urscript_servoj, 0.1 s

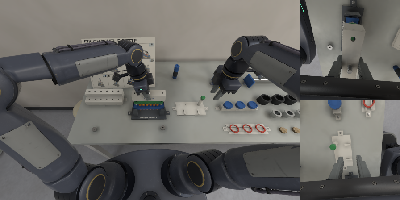R joints -9 -4 -15 105 -22 77 -87, 340 -332 977, 0 0 -100, -100 9 0, 30. L joints -15 26 29 97 -17 66 -45, 379 -31 962, -2 -25 -97, 100 -9 0, 33. Torso joints 404. Base. Head -6 55. Camera 43 -8 1407, 56 -6 -82, -10 -100 0
servoj([-0.1525, -0.0729, -0.2695, 1.8404, -0.3758, 1.3476, -1.5145]) # right
rq_move(186) # right
servoj([-0.2617, 0.4572, 0.5090, 1.6929, -0.3024, 1.1463, -0.7821]) # left
rq_move(177) # left
set_torso([0.404])
set_base([0.000, 0.000, 0.0000])
set_head([-0.0981, 0.9659])

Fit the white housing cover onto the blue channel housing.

servoj([-0.2602, 0.4614, 0.5068, 1.7014, -0.3052, 1.1338, -0.7816]) # left
rq_move(198) # left
set_base([0.000, 0.000, -0.0003])
set_head([-0.0970, 0.9658])
